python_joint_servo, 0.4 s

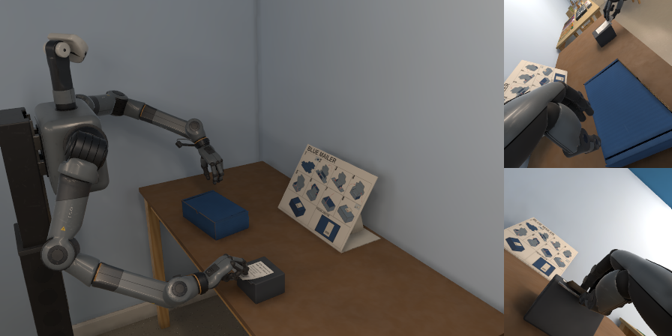R joints -30 14 15 90 -29 37 46, 428 -443 888, 81 4 -58, 58 5 82, 0, tips 17 38 124, 24 54 124, 6 55 124, -13 41 60. L joints 62 62 -80 81 -58 41 115, 583 134 955, 7 1 -100, -28 96 -1, 35, tips 16 -21 124, 26 -73 125, 6 -72 125, -13 -40 67. Torso joints 741. Base. Camera -122 -1599 1759, 42 82 -38, 89 -46 -2
right.servo_j([-0.521, 0.239, 0.262, 1.574, -0.514, 0.654, 0.804])
right.gripper.move(0.000)
right.move_thumb(0.017, 0.038, 0.124)
right.move_index(0.024, 0.054, 0.124)
right.move_middle(0.006, 0.055, 0.124)
right.move_ring(-0.013, 0.041, 0.060)
left.servo_j([1.077, 1.085, -1.398, 1.408, -1.018, 0.716, 2.005])
left.gripper.move(0.035)
left.move_thumb(0.016, -0.021, 0.124)
left.move_index(0.026, -0.073, 0.125)
left.move_middle(0.006, -0.072, 0.125)
left.move_ring(-0.013, -0.040, 0.067)
torso.move(0.741)
base.move(0.000, 0.000, 0.000)

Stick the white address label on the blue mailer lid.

right.servo_j([-0.636, 0.303, 0.275, 1.809, -0.530, 0.535, 0.936])
right.move_thumb(0.018, 0.045, 0.121)
right.move_index(0.024, 0.050, 0.123)
right.move_middle(0.006, 0.052, 0.122)
right.move_ring(-0.013, 0.041, 0.059)
left.servo_j([1.078, 1.084, -1.398, 1.407, -1.018, 0.715, 2.006])
left.move_middle(0.006, -0.072, 0.124)
